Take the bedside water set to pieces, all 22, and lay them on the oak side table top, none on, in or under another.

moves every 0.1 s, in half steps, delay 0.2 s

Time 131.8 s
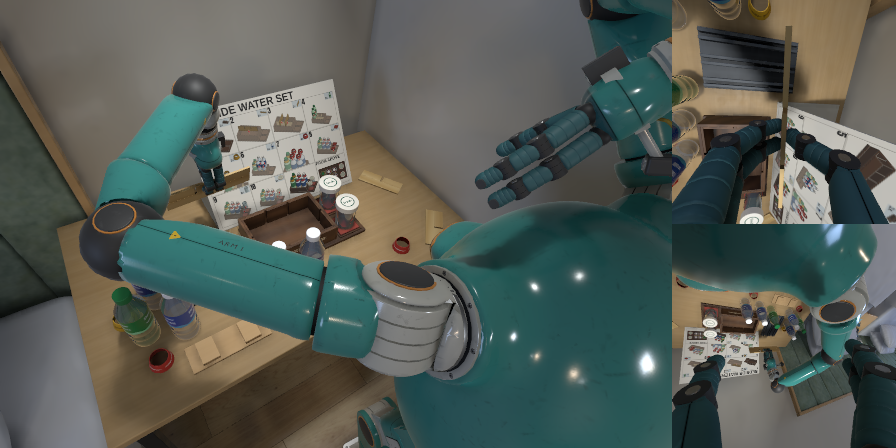C548 R552567330437578507454471416126t500425646i512574647m488574647e602539396 L440649400488598516442480579000t500509645i512492646m488492647e447595316

L392510489512496508500
L395522489510496510500
L399532490510496510500
L405548490510496510500
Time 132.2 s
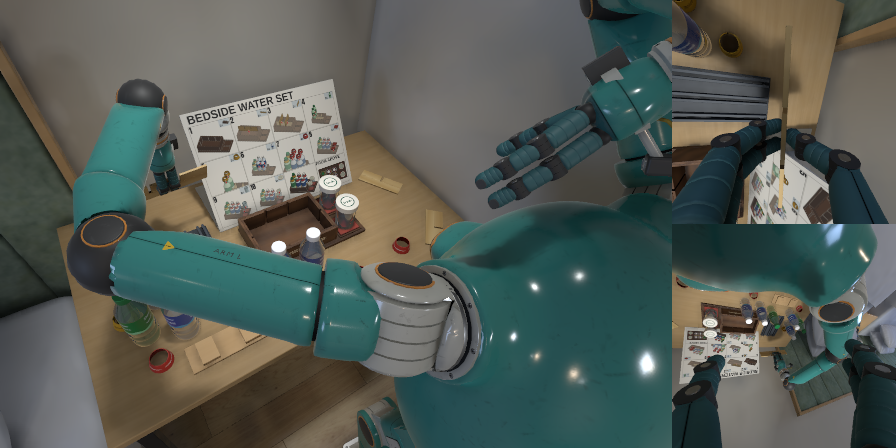C548 R552567330437578507454471416126t500425646i512574647m488574647e602539396 L416649398482596523441471575000t500509645i512492646m488492647e446595312

L412562491510496510500
L429576494509496508500
L445588495506498505500
L463594498504498504500
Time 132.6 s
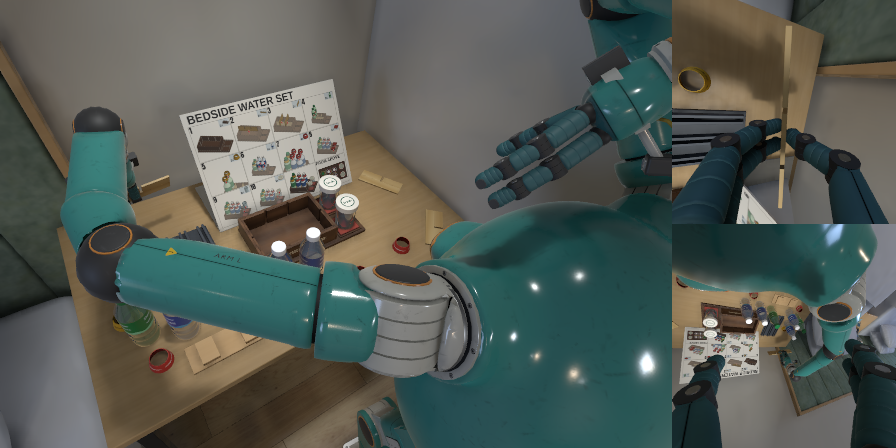C548 R552567330437578507454471416126t500425646i512574647m488574647e602539396 L395659395476592529441462571000t500509645i512492646m488492647e446601313

L480590501
L493576502
L499558501
L500542500
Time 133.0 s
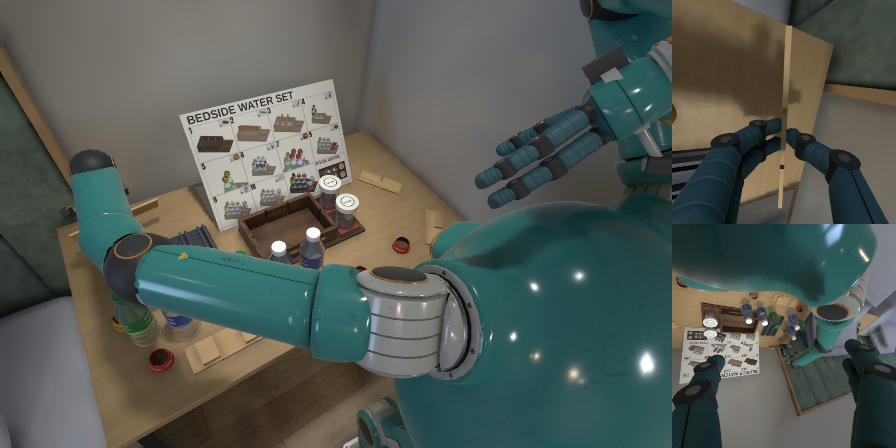C548 R552567330437578507454471416126t500425646i512574647m488574647e602539396 L386678394473591532441458569000t500509645i512492646m488492647e448611318

L500526500
L500512500
hold
hold
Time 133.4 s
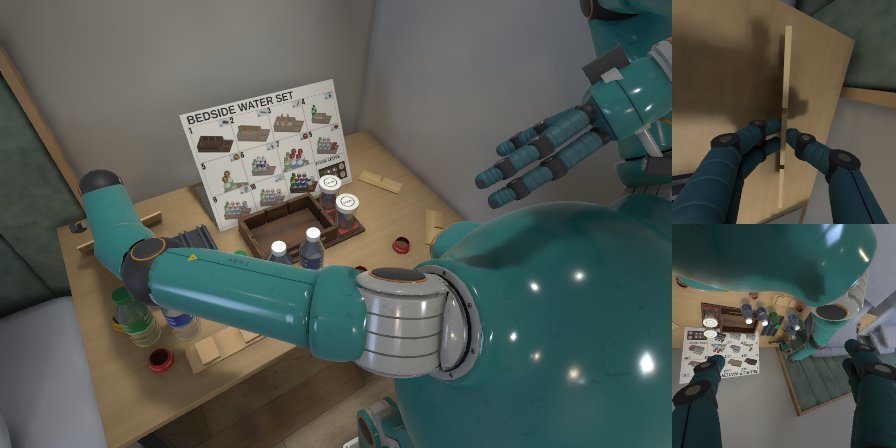C548 R552567330437578507454471416126t500425646i512574647m488574647e602539396 L386688394473591532441458569000t500509645i512492646m488492647e450617321

hold
L500502500t500494498i500505498m500505498
Lt500501500i500501500m500501500
Lt500501500i500498500m500499500
L500502500t500502500i500497500m500497500
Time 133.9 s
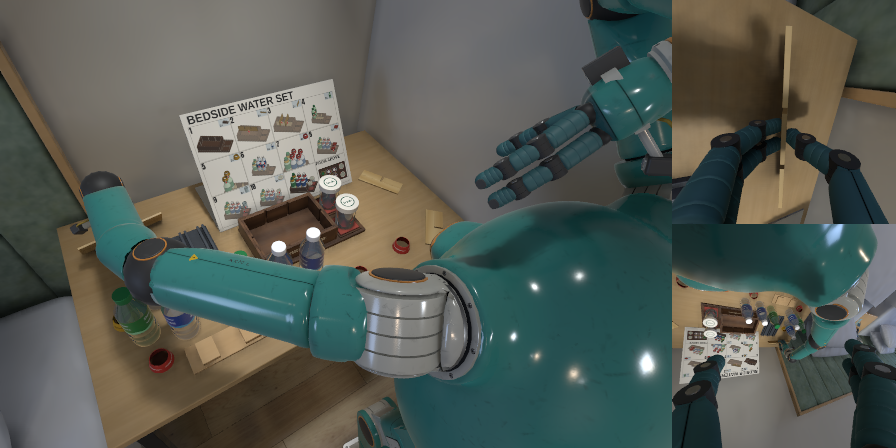C548 R552567330437578507454471416126t500425646i512574647m488574647e602539396 L386688394473591532441458569001t500509645i512491646m488492647e450617322

L504506496t500503500i500496500m500496500
L508510491t500508500i500492500m500491500
L510510487t500511500i500490500m500489500
L511506486
